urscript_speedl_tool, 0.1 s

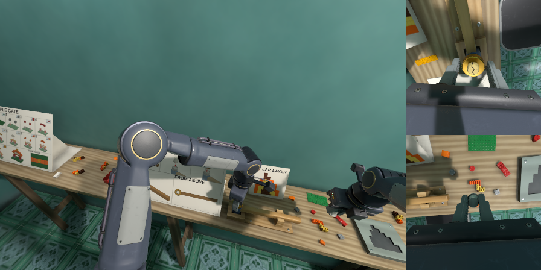R 439 539 298, 6 97 25, 97 0 -25, 19. L 136 597 366, 1 100 0, -49 0 -87, 50. Base. Camera 680, 0 60 80, 100 0 0

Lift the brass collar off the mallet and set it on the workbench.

speedl(in_tool([0.000, 0.000, 0.000, 0.00, 0.00, 0.00]), a=5) # right
rq_move(255) # right
speedl(in_tool([-0.007, -0.004, 0.001, 0.03, -0.02, 0.02]), a=5) # left
rq_move(232) # left
set_base([0.000, 0.000, 0.00])
